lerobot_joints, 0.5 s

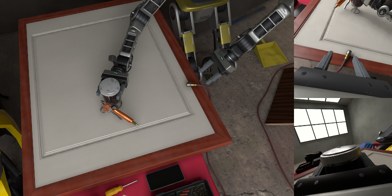R joints -16 33 32 81 -151 -13 -173, 417 -656 168, 86 -49 15, -50 -87 1, 75. L joints 92 -7 -120 72 -48 20 -38, 428 -224 135, 1 -71 -71, -100 -1 0, 60. Torso joints 279. Camera 1021 -669 992, -54 16 -83, 30 95 -1
{"right_j1.pos": -15.7, "right_j2.pos": 33.2, "right_j3.pos": 32.0, "right_j4.pos": 81.3, "right_j5.pos": -150.7, "right_j6.pos": -13.2, "right_j7.pos": -173.3, "right_grip.pos": 68, "left_j1.pos": 92.1, "left_j2.pos": -7.3, "left_j3.pos": -120.0, "left_j4.pos": 71.8, "left_j5.pos": -47.7, "left_j6.pos": 20.4, "left_j7.pos": -38.3, "left_grip.pos": 55, "t1.pos": 279.5}

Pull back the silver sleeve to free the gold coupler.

{"right_j1.pos": -15.5, "right_j2.pos": 33.1, "right_j3.pos": 31.6, "right_j4.pos": 80.8, "right_j5.pos": -150.7, "right_j6.pos": -13.7, "right_j7.pos": -173.3, "right_grip.pos": 59, "left_j1.pos": 93.4, "left_j2.pos": -2.3, "left_j3.pos": -118.6, "left_j4.pos": 75.5, "left_j5.pos": -47.7, "left_j6.pos": 22.1, "left_j7.pos": -40.0, "left_grip.pos": 55, "t1.pos": 279.6}
